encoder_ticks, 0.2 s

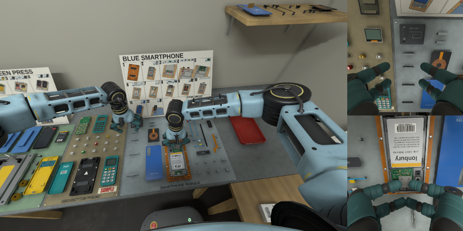R joints 84 25 -108 96 85 -71 -15, 426 -58 30, -5 0 -100, 3 100 0, 11, tips 19 -13 109, 19 14 109, -19 7 108, -19 -6 108. L joints 93 34 -111 88 -87 71 -37, 512 155 75, 1 0 -100, -1 -100 0, 54, tips 19 35 118, 19 -35 118, -19 -35 118, -19 35 118. Torso joints 687. Base. Head -8 50. Camera 131 -9 600, 63 -8 -77, -13 -99 0
3005,2327,820,3146,3010,1237,1878,11,19,-13,109,19,14,109,-19,7,108,-19,-6,108,3103,2437,790,3050,1054,2852,1624,54,19,35,118,19,-35,118,-19,-35,118,-19,35,118,687,0,0,2048,1962,2617

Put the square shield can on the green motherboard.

2992,2318,817,3127,3005,1246,1861,0,19,-11,107,19,9,107,-19,5,106,-19,-4,106,3103,2437,790,3050,1055,2852,1624,54,19,35,118,19,-35,118,-19,-35,118,-19,35,118,687,0,0,2048,1962,2616
